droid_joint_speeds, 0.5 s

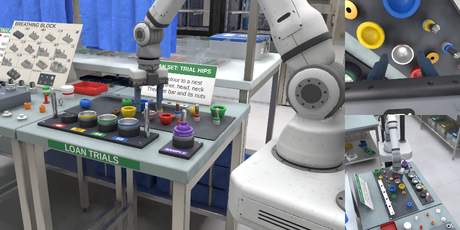R joints 1 28 111 0 41 30, 551 -5 47, 0 0 -100, -51 -86 0, 57. Torso joints 421. Camera -105 752 359, 57 -76 -32, -80 -60 2

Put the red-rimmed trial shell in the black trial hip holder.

[0.00, 0.06, 0.02, 0.00, -0.08, 0.00, 0.48, 0.000]
